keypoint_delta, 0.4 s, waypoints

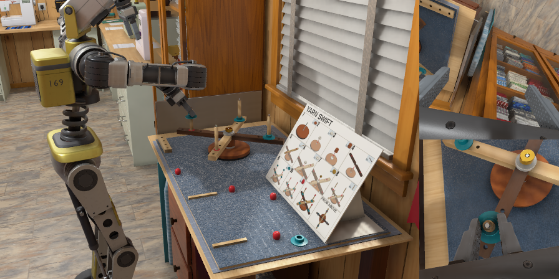R -90 612 1752, 55 82 18, 31 0 -95, 25. L -335 341 2002, 23 97 11, -43 0 90, 110. Base. Camera 778, -1 39 92, 100 2 0

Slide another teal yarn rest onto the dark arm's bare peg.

R499549500508500476493500522 B500500500
